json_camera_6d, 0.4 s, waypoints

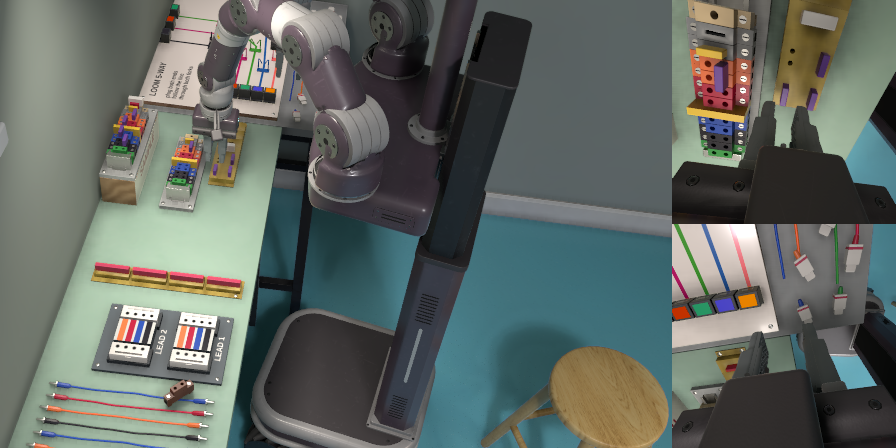R -115 -372 2085, -11 69 72, 99 12 4, 37. L -271 -156 1922, -11 68 72, 99 13 3, 19. Base. Camera 1378, 11 -69 -72
{"right": {"position": [-0.115, -0.372, 2.085], "rotation": [0.061, -0.715, 0.697, 0.992, 0.123, 0.039], "gripper": 0.037}, "left": {"position": [-0.271, -0.156, 1.922], "rotation": [0.071, -0.718, 0.692, 0.991, 0.129, 0.032], "gripper": 0.019}, "base": [0.000, 0.000, 0.000]}

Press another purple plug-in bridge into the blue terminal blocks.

{"right": {"position": [-0.115, -0.372, 2.085], "rotation": [0.061, -0.715, 0.697, 0.992, 0.124, 0.040], "gripper": 0.037}, "left": {"position": [-0.273, -0.148, 1.931], "rotation": [0.071, -0.718, 0.692, 0.991, 0.129, 0.032], "gripper": 0.019}, "base": [0.000, 0.000, 0.000]}
